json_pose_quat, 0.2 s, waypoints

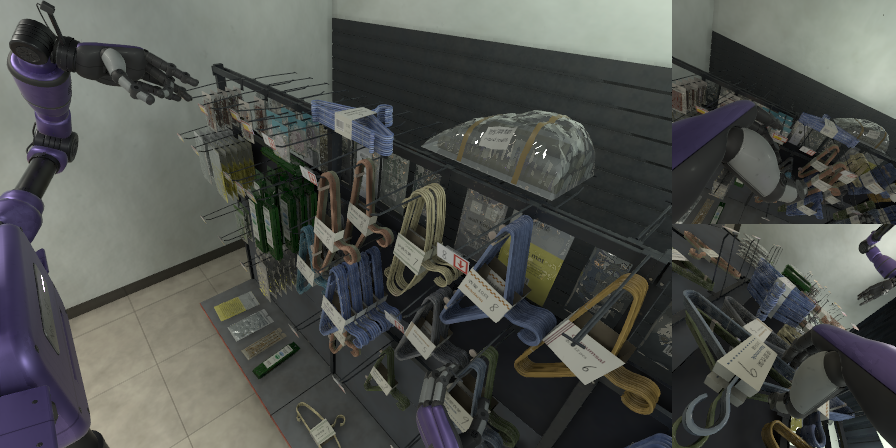R 914 -614 1309, 99 10 2, -10 98 15, 67, tips 27 42 218, 37 136 219, 7 134 219, -21 133 213, -48 143 191. L 577 344 1946, 39 -75 -53, -88 -47 1, 97, tips 31 -13 217, 38 -188 216, 8 -83 192, -22 -182 213, -49 -181 180. Camera 294 -831 2247, 50 65 -57, 79 -61 0
{"right": {"position": [0.914, -0.614, 1.309], "rotation": [0.710, 0.018, 0.698, 0.090], "gripper": 0.067, "thumb": [0.027, 0.042, 0.218], "index": [0.037, 0.136, 0.219], "middle": [0.007, 0.134, 0.219], "ring": [-0.021, 0.133, 0.213], "little": [-0.048, 0.143, 0.191]}, "left": {"position": [0.577, 0.344, 1.946], "rotation": [0.255, 0.749, -0.449, 0.415], "gripper": 0.097, "thumb": [0.031, -0.013, 0.217], "index": [0.038, -0.188, 0.216], "middle": [0.008, -0.083, 0.192], "ring": [-0.022, -0.182, 0.213], "little": [-0.049, -0.181, 0.180]}}

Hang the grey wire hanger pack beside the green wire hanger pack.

{"right": {"position": [0.915, -0.615, 1.308], "rotation": [0.710, 0.019, 0.698, 0.092], "gripper": 0.072, "thumb": [0.026, 0.039, 0.218], "index": [0.037, 0.139, 0.219], "middle": [0.007, 0.138, 0.219], "ring": [-0.021, 0.138, 0.213], "little": [-0.048, 0.148, 0.191]}, "left": {"position": [0.624, 0.314, 1.946], "rotation": [0.233, 0.743, -0.500, 0.379], "gripper": 0.093, "thumb": [0.032, -0.012, 0.218], "index": [0.038, -0.190, 0.215], "middle": [0.009, -0.074, 0.184]}}
